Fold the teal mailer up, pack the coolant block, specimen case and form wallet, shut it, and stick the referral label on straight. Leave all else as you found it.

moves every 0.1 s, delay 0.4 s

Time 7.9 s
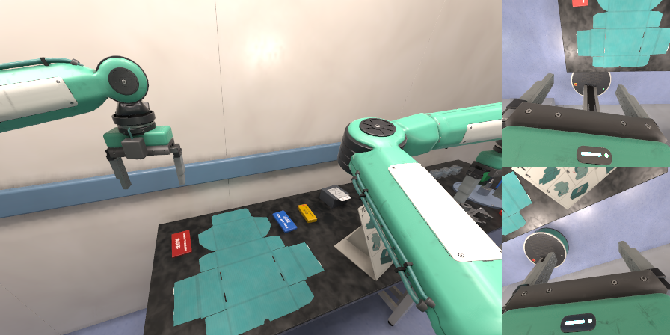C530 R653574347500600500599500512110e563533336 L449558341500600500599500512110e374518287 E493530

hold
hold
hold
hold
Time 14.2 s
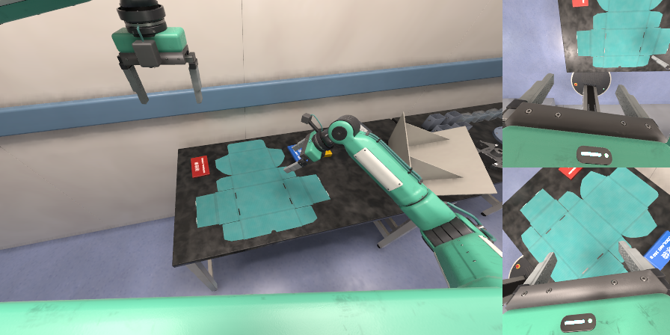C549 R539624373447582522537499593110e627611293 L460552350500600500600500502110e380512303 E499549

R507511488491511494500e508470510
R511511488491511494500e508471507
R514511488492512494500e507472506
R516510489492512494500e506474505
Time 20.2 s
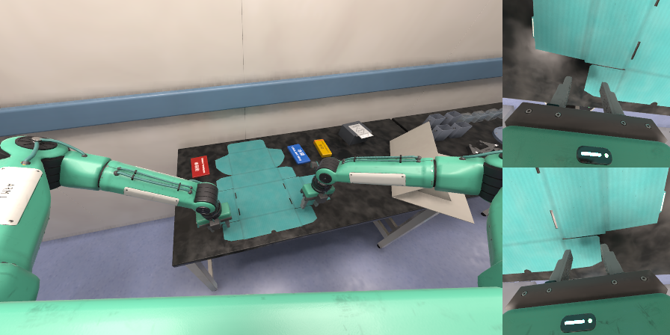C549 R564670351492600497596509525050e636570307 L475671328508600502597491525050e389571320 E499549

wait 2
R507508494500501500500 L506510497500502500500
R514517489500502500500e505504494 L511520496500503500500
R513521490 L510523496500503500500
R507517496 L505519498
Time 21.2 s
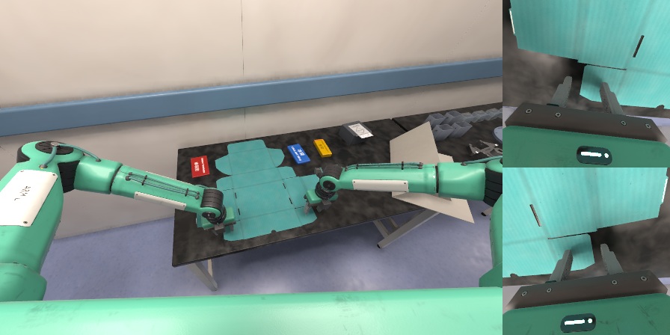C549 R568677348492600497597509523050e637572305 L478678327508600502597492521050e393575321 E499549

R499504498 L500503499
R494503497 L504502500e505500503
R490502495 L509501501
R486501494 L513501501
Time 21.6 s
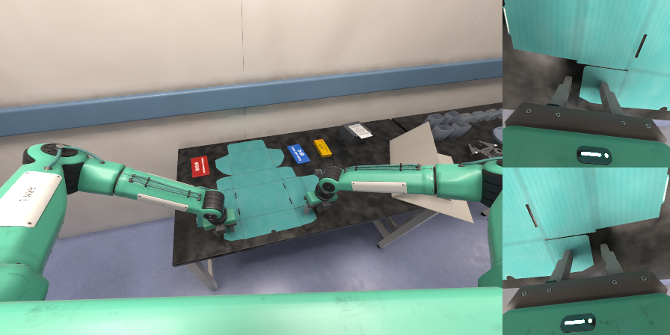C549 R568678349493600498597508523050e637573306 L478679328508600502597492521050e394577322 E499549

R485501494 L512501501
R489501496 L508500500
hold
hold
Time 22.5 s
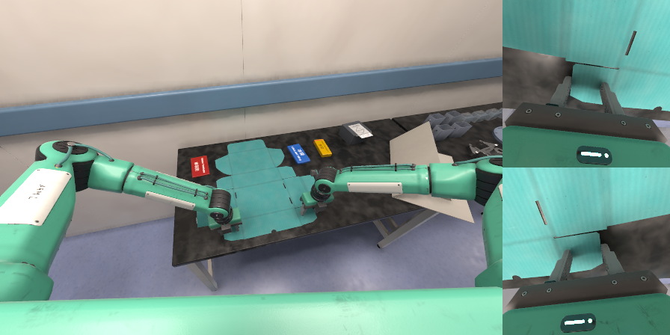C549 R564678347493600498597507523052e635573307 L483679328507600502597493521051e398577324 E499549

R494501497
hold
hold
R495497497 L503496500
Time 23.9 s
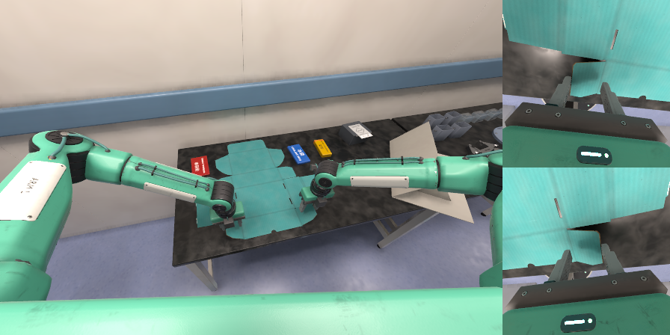C549 R561668346492600498597508523052e637569307 L486669329508600502597492521052e399571325 E499549

R487503497499500509500 L513504502502500491500e497508496
R488491497498500507500 L511492503502500492500e497499498
R492483497498500506500 L507484501502500493500
R490480496499500507500 L509479501502500493500
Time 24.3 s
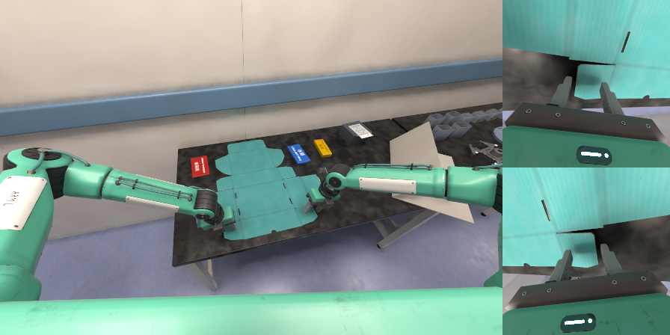C549 R566675347476597493594525522050e641573301 L481676327524597505595476521050e388577318 E499549

R490480496498500508500 L509479501502500492500
R486481496498500509500 L513481503502500491500
R482483495498500509500e500500500 L518483503502500490500
R477488493498500508500e497500504 L522488504502500492500
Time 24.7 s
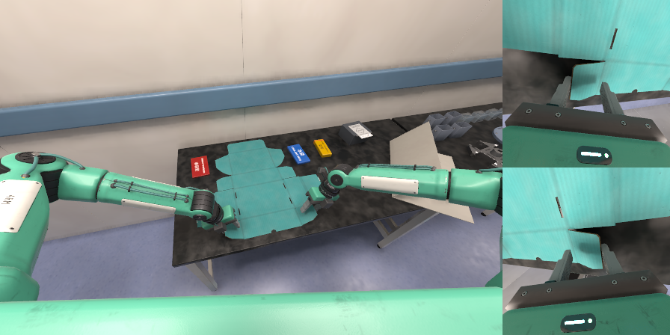C549 R562672346466594491591535522051e642574299 L485672328534594507592465520051e385578315 E499549

R472491492498500506500 L526492505502500494500
R468497492 L531498506e524507514
R466504491500500501500 L533504506e530508517
R469512492 L531511506
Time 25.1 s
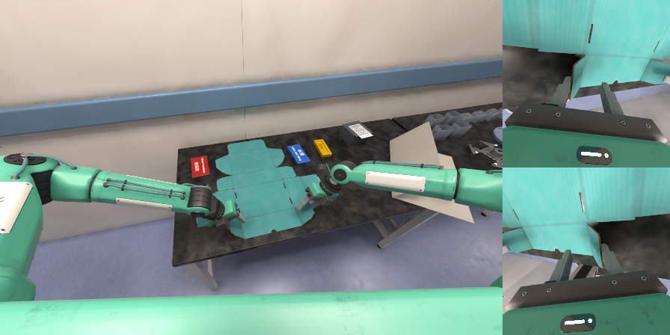C549 R556664345455589489586546521051e644573297 L491665330545589510586454519051e382577314 E499549

R473518492 L526518505
R481521494 L518521503
R488520496 L510520501
R495512497 L504512500
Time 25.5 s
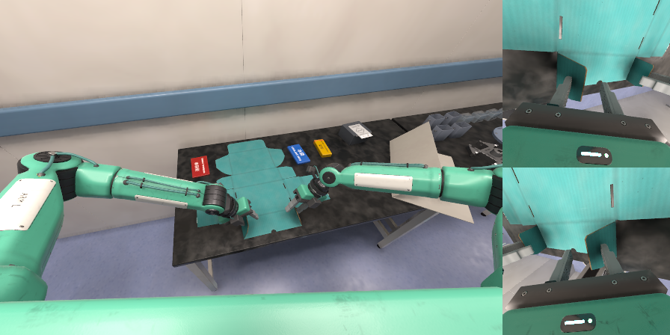C549 R542665341452587488584550520050e640575302 L505665333549587511585450519051e391580319 E499549

R498504498 L501504499
hold
hold
R500494499500500499500 L499494500499500500500
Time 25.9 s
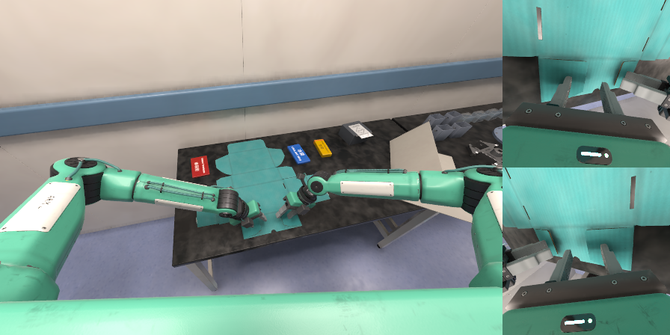C549 R535673340452587488584550520050e634581306 L512673334548587511585450519050e400588321 E499549

R502485502500500498500 L496484501499500502500e499484506
R505473509501500497500e502482504 L490473505499500504500e496473508
R508468515501500495500 L484469509499500506500e494468507
R511476529502500493500 L475477519499500507500e492467505
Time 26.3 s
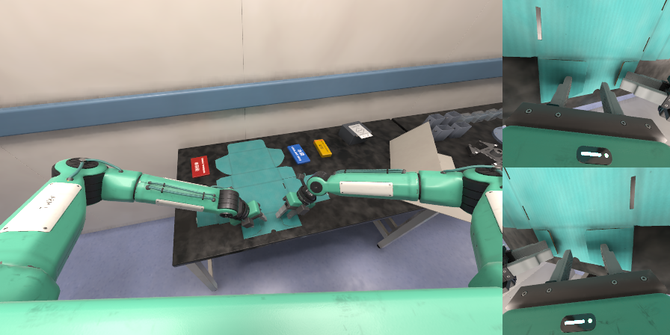C549 R535672340452587488585549520050e634581307 L512673335548587511585451519050e401588321 E499549

R514487541502500492500 L467487529498500508500e490472502
R515495547502500491500 L464495535498500508500e493478501
R514499547502500491500 L464499536498500509500e496484501
R513505545502500491500 L466505536498500509500e499491501
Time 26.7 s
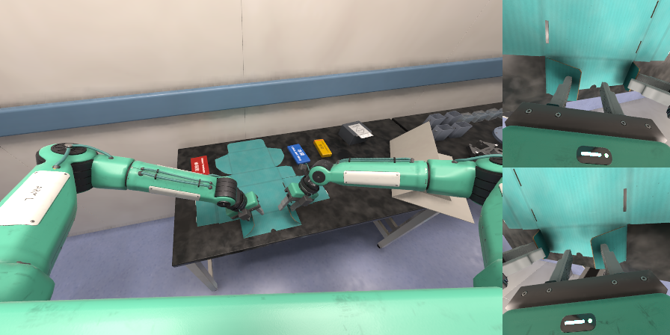C549 R538662345458590489588544521050e634574308 L507663338542590510588457519050e399579323 E499549

R512510545502500492500 L468511535498500508500
R511514546503500492500 L469514536498500508500
R510516546503500492500 L469516536498500508500
R510516546503500492500 L470515536499500508500
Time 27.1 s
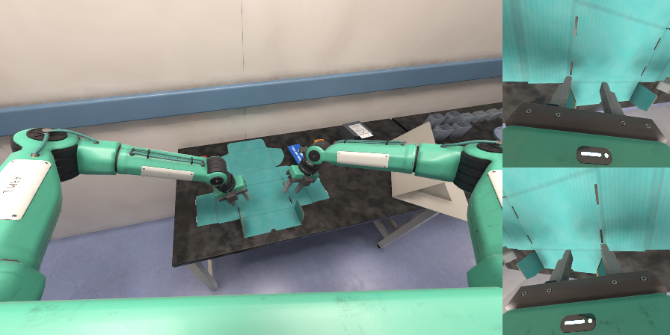C549 R545661365469595492592532522050e629570314 L492661353530595507593469521050e396568323 E499549

R511517545502500492500e458511519 L470516535499500508500e515507506
R510517541502500492500 L472516532499500508500e518508507
R508517536503500493500 L475516529499500507500e517511505
R505519521502500495500 L486518517e514514503
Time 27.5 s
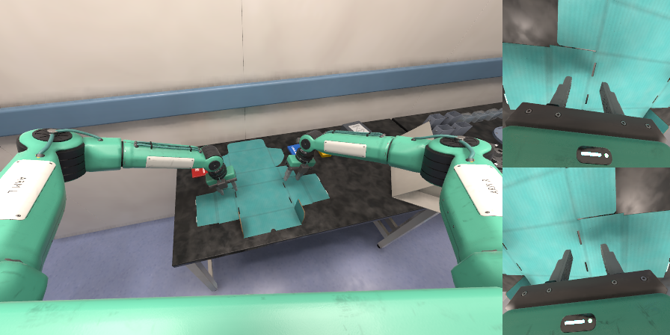C549 R550667385481598494595520522050e617573322 L479668369519598504596480521050e397569324 E499549

R503519507 L494518506
R501512499 L500512499
R500504498
hold
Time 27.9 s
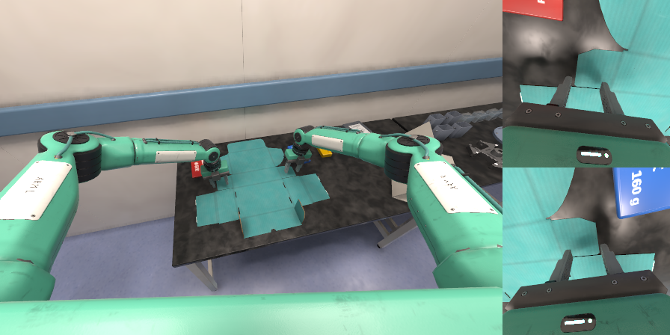C549 R554674402490599497597510523050e600578328 L468675382509600501597491522050e403572326 E499549

hold
R497503502 L502502503
R494502505 L504501507
R490502504 L507501509
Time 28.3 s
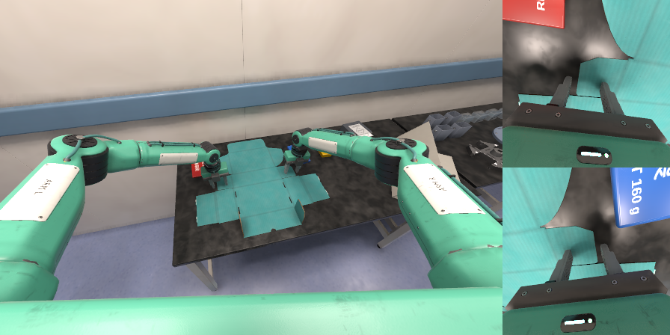C549 R554677404492600498597508523050e596581330 L467679384508600502597491521050e405575327 E499549

R489502501 L509501506
R491502498 L508501502
hold
hold
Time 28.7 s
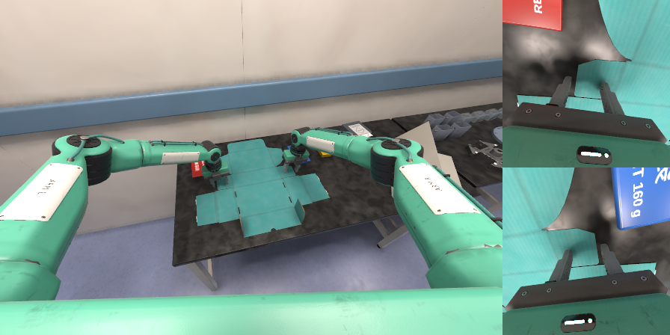C549 R553677405492600497597508522051e593582331 L468679386508600502597492522050e407576328 E499549

R496497498 L503497500
R495493498 L503492500
R494486498 L505485500
R492479496 L507479499
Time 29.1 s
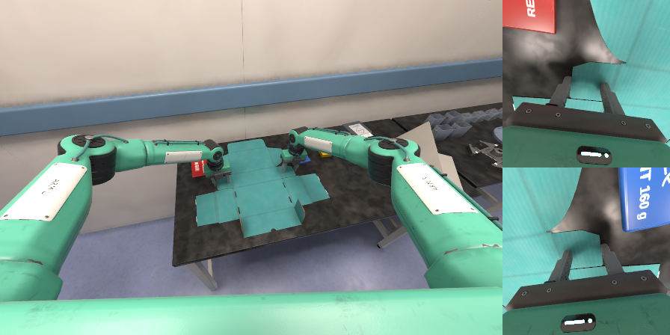C549 R551677405493600497597507522052e592582331 L469679386507600501597493522052e409576328 E499549

R488475494 L512475499e504487504
R487477494500500502500 L513476500
R499491498499500506500 L502489498501501494500
R513508502497500511500 L487507495502501490500
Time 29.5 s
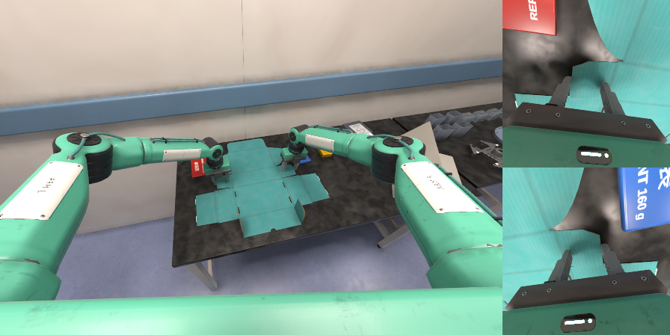C549 R551674405493600497597507523052e593580330 L470675386507600501597492522053e408575327 E499549

R516519502497500512500 L483520495503500489500
R509521500498500510500 L490521497503500489500
R496514497498500509500 L504513499502500490500
R487503495498500509500e490509500 L513502501502500491500
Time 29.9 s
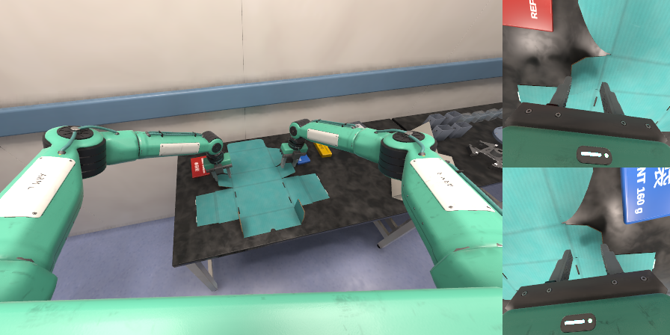C549 R549668405488599497597512523050e596577330 L471669386512599502597488521050e406570328 E499549

R488491496499500507500 L513491501502500493500
R493483497499500506500 L507484500502500494500
R491479497499500508500 L509479500502500492500
R490478497498500509500 L510479501502500491500e494497498
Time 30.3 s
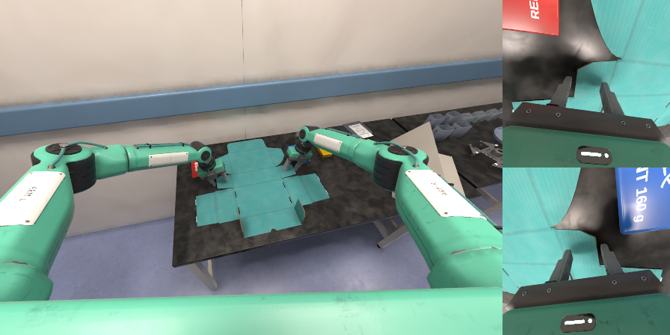C549 R551676405473596493594528522050e597585327 L469676386527596506594473520050e398578322 E499549

R487480496498500509500 L514480502502500491500e497500498
R482483494498500509500 L517482504502500491500e501505499
R478488492498500507500 L522488504501500492500e508508502
R473492492498500505500 L528492505501500494500e516507507
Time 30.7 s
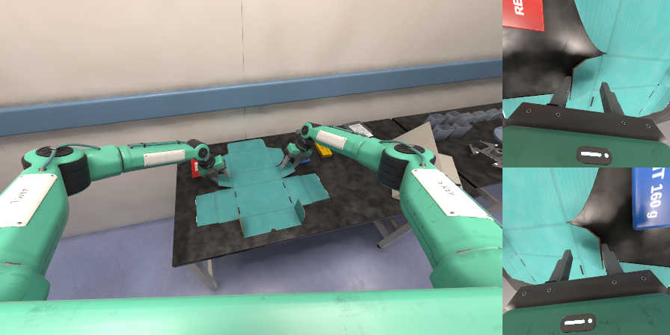C549 R548669404463593491590538521051e599584327 L472670386537593508591463520051e395578321 E499549

R468497492499500503500 L532498505
R467503491 L533504506
R469511491 L531511506
R474518492 L527517504
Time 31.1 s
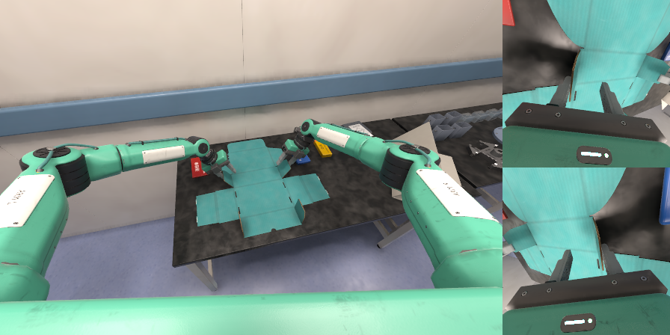C549 R540663402453588488585548520051e601584327 L481664388547587510585452519051e394579320 E499549

R482521494e479512501 L519520503
R488520495e481511501 L512520501
R495512497e487508500 L504513500
Re492505500
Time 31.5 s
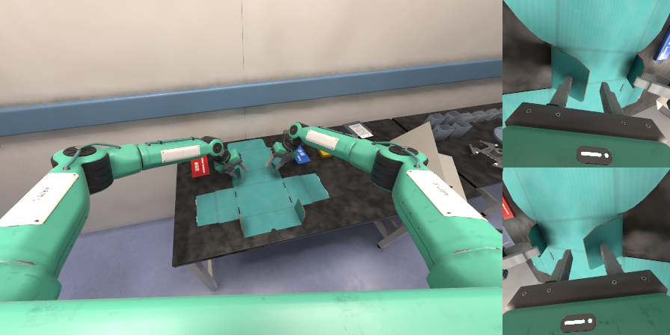C549 R526666399452587488584550520050e596586328 L494667391549587510585450519051e405582324 E499549

hold
hold
R501494497500500499500 L499493497500500501500
R504484495500500498500 L496483494500500502500
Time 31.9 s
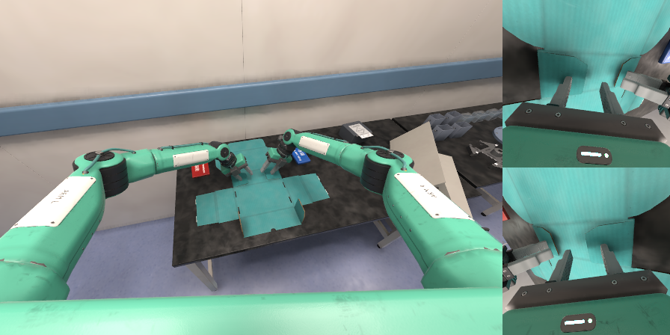C549 R522672398452587488585550520050e590589328 L498673392549587510585450519050e412587325 E499549

R511472492501500496500 L492472488499500504500e488475504
R518467486502500494500 L489468480499500506500e485468504
R527475476502500493500 L487475467499500508500e481469500
R534487469501500492500 L483487456498500509500e480476497
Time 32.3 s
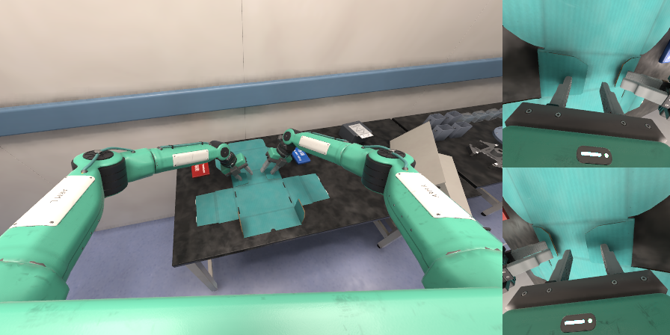C549 R523671398453588488585548520050e591589328 L498672391547587510585451519050e412586325 E499549

R539495470501500491500 L477496455497500509500e479482494
R541499476502499491500 L472501460497500509500e479486492
R545506486502499492500 L465507468498500508500e480491491
R548511496501500492500 L458511474498501508500e480494490
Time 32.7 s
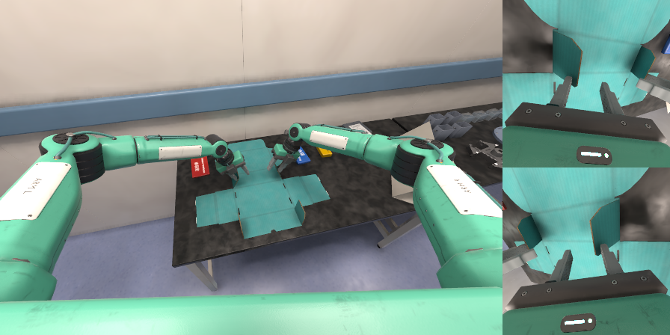C549 R532660390461592491589540521050e605579326 L493661381539592509590460520050e404573326 E499549

R549515500501500492500 L455515478497501508500
R549515501502500492500e511499493 L454515479498500508500
R550516501502500492500e510499493 L454515479498500508500
R549514501502500493500e509501493 L455515479498500508500
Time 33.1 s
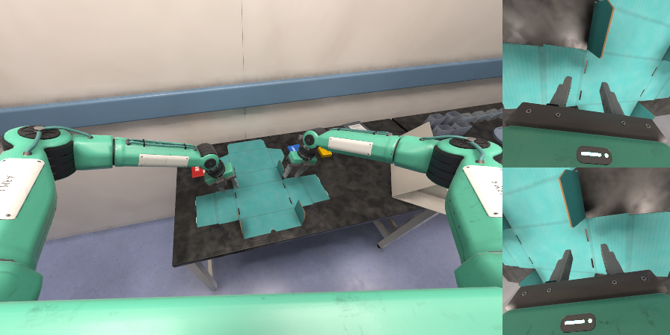C549 R550662382473596494593528522050e620573320 L480663366527596507594472521050e394566323 E499549

R547515500502500493500 L457516480498500507500
R541516501501500493500 L462516483499500506500
R525519500 L476519489499500504500
R509519500501500498500 L491520495e506510503
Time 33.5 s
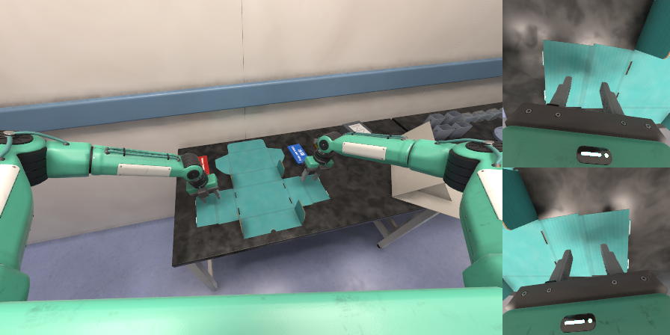C549 R571668383484599496596517523050e626572316 L460669357516599504596484521050e384565317 E499549

R501512499 L499513499
R500503499
R500502499
hold
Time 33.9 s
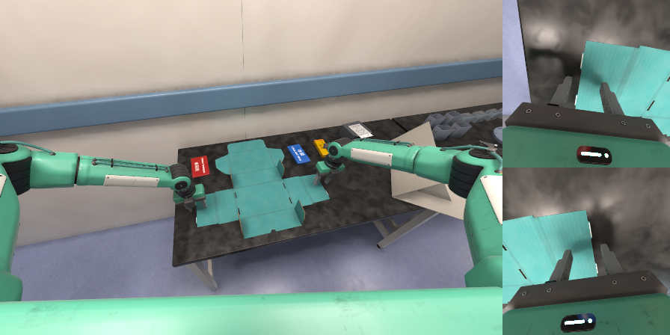C549 R586676384491600497597509523050e629574313 L447677352509600502597491521050e377566312 E499549

R499502498 L501502499
R495502494 L506501498
R490501490 L511501497
R487501489 L515501497
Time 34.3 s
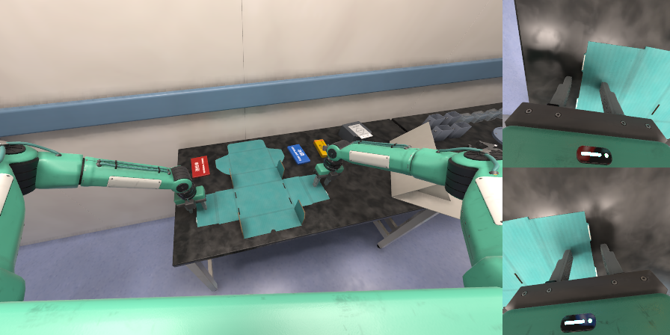C549 R586678384492600498597508523050e628576314 L447679352508600502597492521050e379568313 E499549

R487501492 L514501499
R491501495 L510501499
hold
R496501497
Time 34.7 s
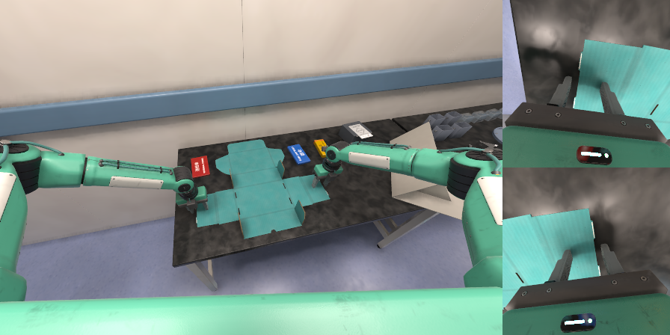C549 R584678382493600499597507523051e628575313 L449679351507600502597493521052e380568314 E499549

hold
L503500499
R496497497 L503497499
R495493497 L504493499
R494487498 L504487500
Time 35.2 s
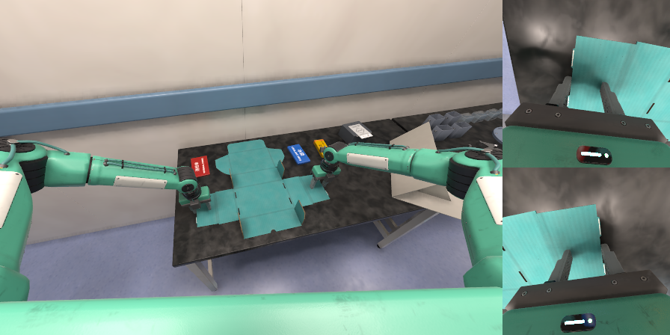C549 R582678381493600499597507523052e628575314 L452679352507600502597493521052e382568315 E499549

R493482498e501491501 L506482500
R490478497e500488503 L509477501
R486475496 L513475502
R483477495 L516477503e506489506
R482481495 L517481503e509489508
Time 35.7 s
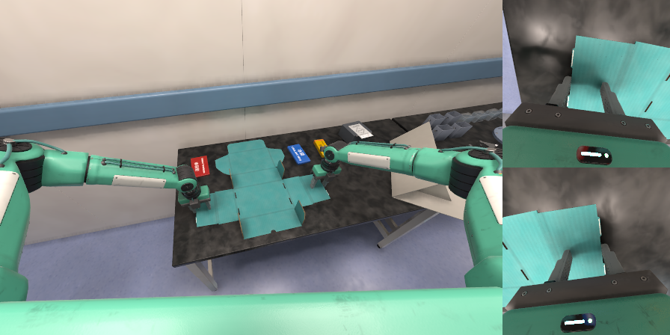C549 R582676381493600498597507523052e629574313 L452677351507600501597493521052e381567314 E499549

R484488496 L515487502e506495505
R487493496 L511492502
R491497497 L507497501
hold
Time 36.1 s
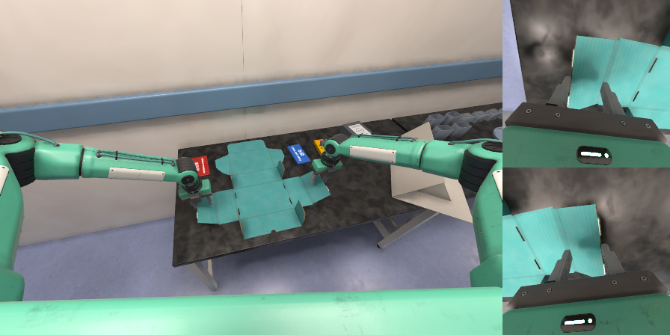C549 R579666380493600498597507523053e630568313 L455668352507600501597493522053e381562316 E499549

hold
hold
R499503499499500503500 L500502499
R503505500499500504500 L496504498501500496500
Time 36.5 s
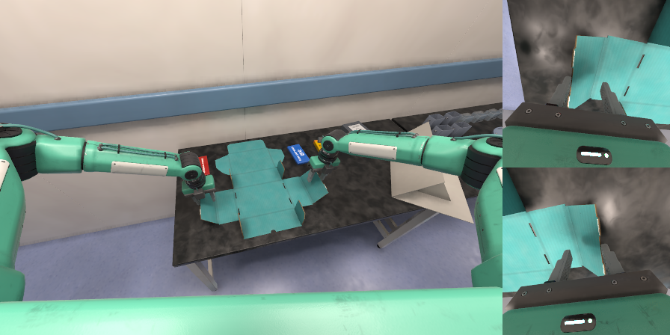C549 R575662380493600498597507523052e630566314 L458664353507600501597493522052e383560317 E499549

R508507501499500506500 L490506497502500494500
R513509502498499508500 L486509496502501492500
R516517503498500510500 L482517495502500490500
R517525503498500511500 L482525495502500489500
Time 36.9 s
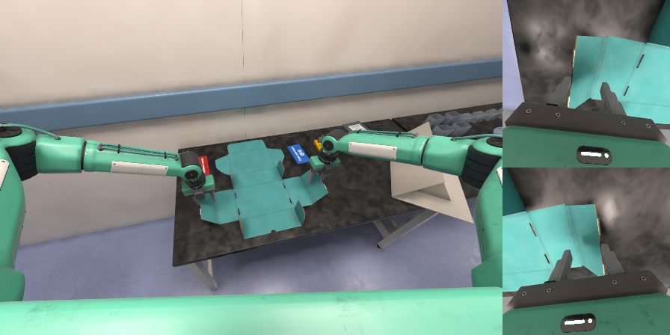C549 R575663380493600498597508522052e630567314 L458664353507600501597493521052e383560317 E499549

R510523501498500510500 L490524496503500489500e488517486
R500516499498500509500 L500517499503500490500
R491507497498500508500e494510502 L509507502502500493500
R486498496499500506500 L514497502501500495500
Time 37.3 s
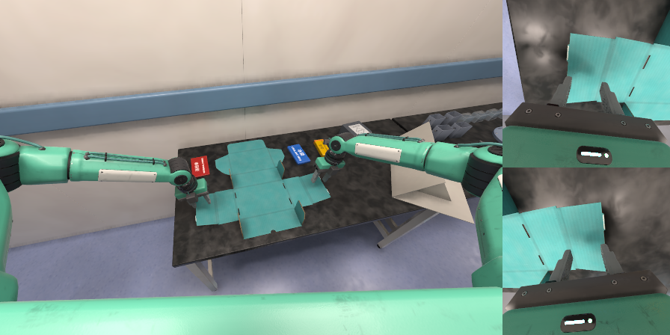C549 R581668381482598495596518522050e632572311 L452669352518598504596482521050e375564310 E499549

R483482496 L517482503
R480468494 L520468503
R476458493 L523459503
R475457493e502479503 L525457504e508481512
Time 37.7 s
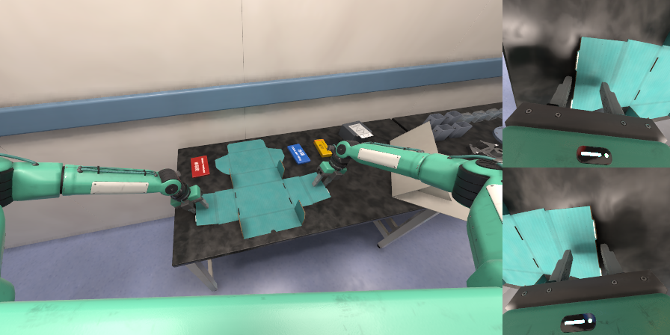C549 R582675381469595492592532522050e632579309 L451676351531595507593469520050e371569306 E499549

R476465494 L524464504e512484513
R479475495 L521475504e512489512
R480480494 L520480503
R478480494 L521480504
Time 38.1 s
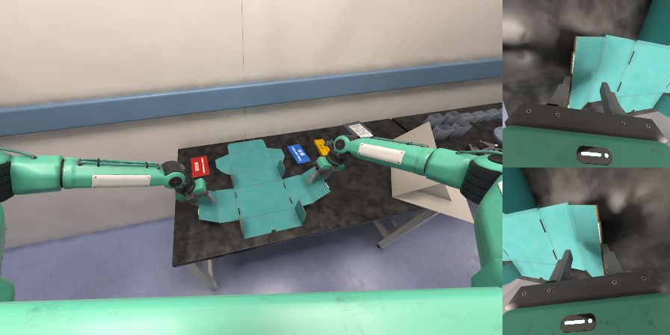C549 R574664379467594492592534522051e634573309 L459665353533594507592466520051e372565307 E499549

R470477491 L529478505
R460475489 L539475508
R454480488e483492516 L547479509e536493525
R452486488e479494518 L548487509e539495525
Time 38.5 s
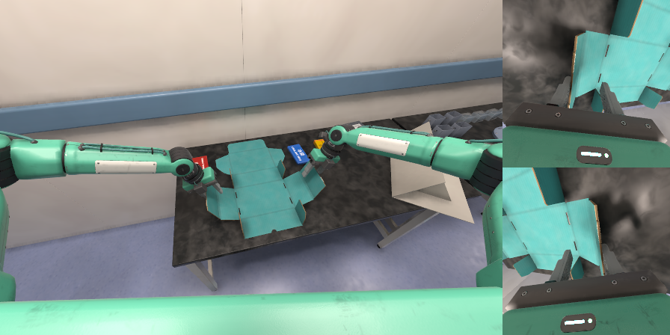C549 R565652377467594492592534522051e634567310 L469653355533594507592466520051e376560312 E499549

R454494488e477499518 L546494509e541501523
R459498489500500500500e478501516 L540498508e535504518
R477493493500500498500 L522494504500500501500
R496484498501500497500 L503485500500500503500
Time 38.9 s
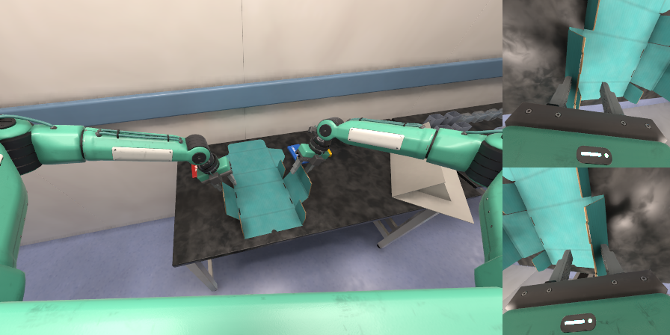C549 R549643373467594492592534522051e630563314 L484644359533594507592466520051e387556320 E499549

R510479502502500495500 L489479496500500505500
R517479502502500494500 L482479494499500506500
R515483502501500496500 L483483495499500505500
R510489502500500497500 L488489497499500503500
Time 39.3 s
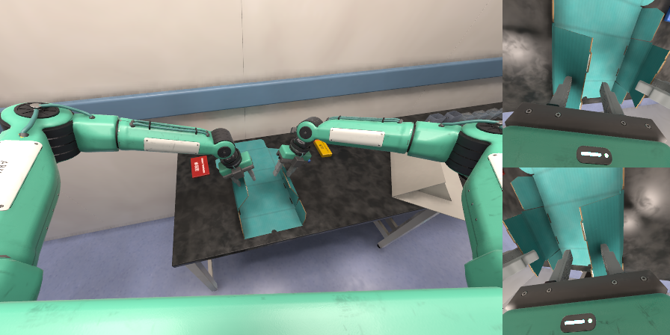C549 R533641369468595492592533522050e622561320 L500642361532595506592467520051e401555327 E499549

R505495502 L494495498
hold
R500499499
hold
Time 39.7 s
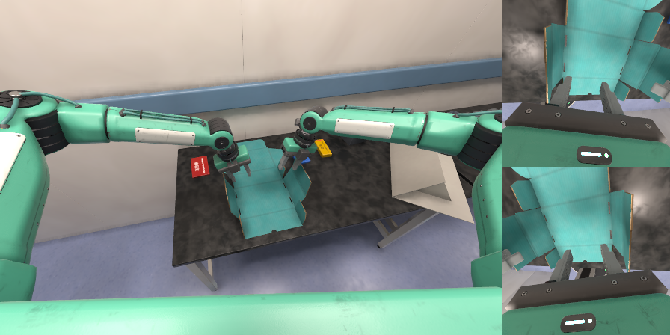C549 R539633370475597494594526522050e625556319 L495633361525597506594474520050e399549326 E499549

hold
hold
R501501494502496499492 L503504503500500503540
R504503487504491498500 L508510508499500506540
R509506478507483497500e510497493 L516518514497500511540e545505518
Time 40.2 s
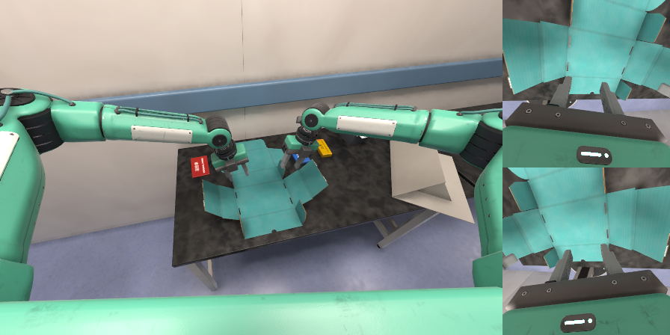C549 R540631371476597494594524522050e625555319 L493632360524597505595476521050e398548326 E499549

R513508469510477496500e514496489 L521526519497500514532e558509520
R515510464511473495500e517497486 L522534519498500513500e558518517
R515511461512471494500e517499485 L518539515498500510500e551526511
R513510461512470494500e517500485 L511542510499500506500e535531505
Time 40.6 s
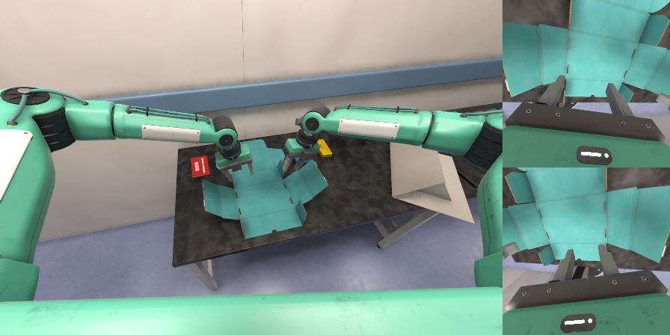C549 R542632367479598496592521532042e626555318 L496635363518598504596482521084e403549328 E499549

R513511461512470494500e517501484 L507545506e524532501
R513515463512470493500 L505547504e520533499
R513518465511470493500 L505546505e521533498
R513523468511470492500 L504541504
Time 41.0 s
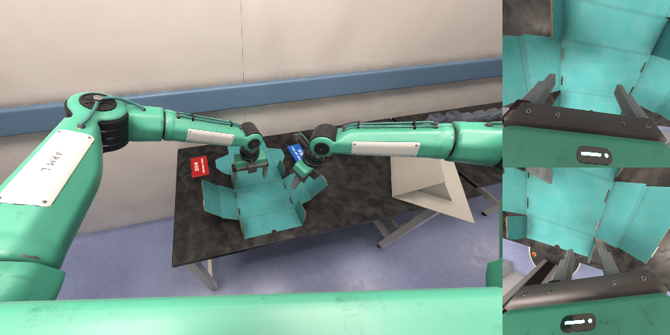C549 R547637352486599506573506568042e633553311 L504651370500600499598500521105e424555334 E499549

R513526470511470492500 L503535502
R512528471511471491500 L501527500
R511528472510472491500 L499520499
R508531476508476493500e505524490 L497512499
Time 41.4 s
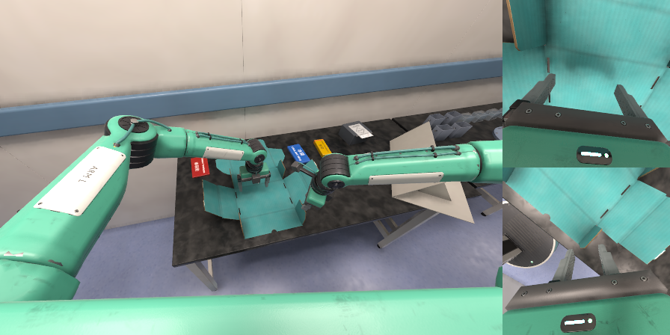C549 R553644337491598518535486593042e640555305 L507671373499600499598501521105e434569334 E499549

R506534484506482495500e504526491 L497512499
R504537494504490497500e498527496
R501535499e497528496
R500522500e498521495
